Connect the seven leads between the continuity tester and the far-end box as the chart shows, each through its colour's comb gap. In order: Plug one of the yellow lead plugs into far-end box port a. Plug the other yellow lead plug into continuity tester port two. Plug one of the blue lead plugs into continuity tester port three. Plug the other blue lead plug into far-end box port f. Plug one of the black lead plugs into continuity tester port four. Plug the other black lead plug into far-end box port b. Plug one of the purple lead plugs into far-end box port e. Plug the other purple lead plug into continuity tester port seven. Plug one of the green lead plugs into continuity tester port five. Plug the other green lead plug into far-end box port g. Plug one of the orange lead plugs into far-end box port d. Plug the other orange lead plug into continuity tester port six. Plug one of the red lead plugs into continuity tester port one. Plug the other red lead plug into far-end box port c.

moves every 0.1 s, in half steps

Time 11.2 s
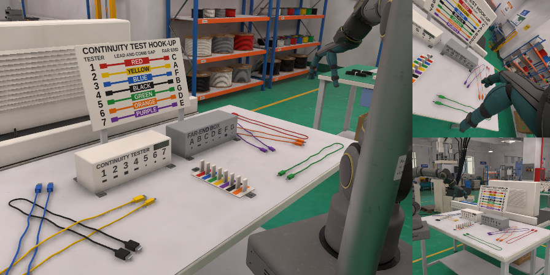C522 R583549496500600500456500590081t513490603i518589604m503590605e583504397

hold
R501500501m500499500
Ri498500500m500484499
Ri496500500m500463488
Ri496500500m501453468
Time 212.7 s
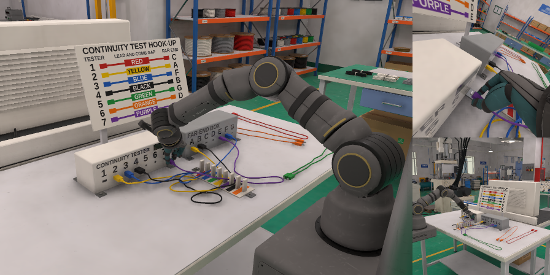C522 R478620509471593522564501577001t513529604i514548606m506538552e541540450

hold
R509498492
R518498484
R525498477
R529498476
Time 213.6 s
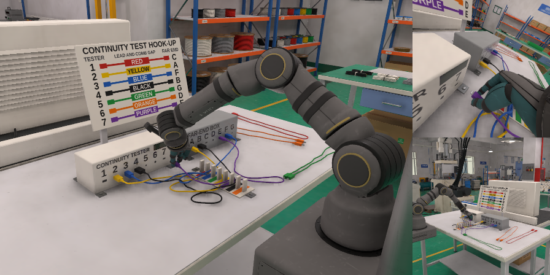C522 R483620504471593522564501577001t514529604i514548606m506538552e543535448

hold
hold
hold
R498498486
R493498469
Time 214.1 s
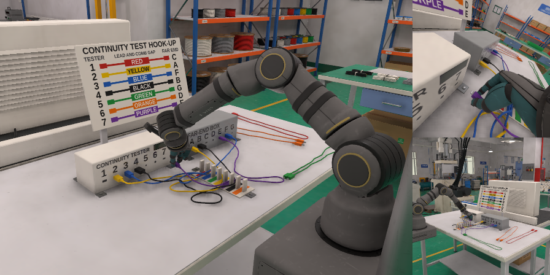C522 R483620504471593522564501577002t514529604i514548606m506538552e543535448

R488496449
R486496434
R483496426
R482496421
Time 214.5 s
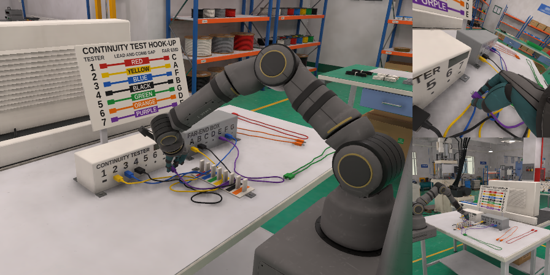C522 R481620495471593522564501577002t514529604i514548606m506538552e542533445

R484498420
R484500423
R489510432
R494520446
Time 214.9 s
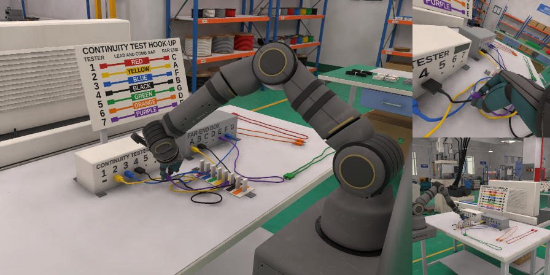C522 R478620483471593523564501577001t514529604i514548606m506538552e540532441

R500530465
R502530482
R503522492
hold
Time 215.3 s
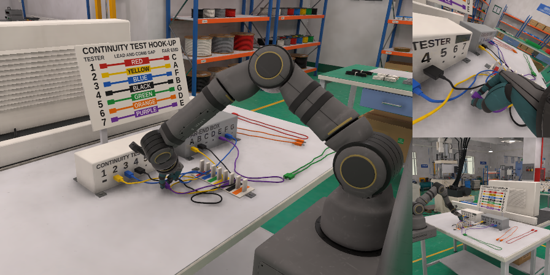C522 R478624478471593522564501577001t514529604i514548606m506538552e538533440

R503504500
hold
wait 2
Rt502517494i503481492
Rt500503499i500497499
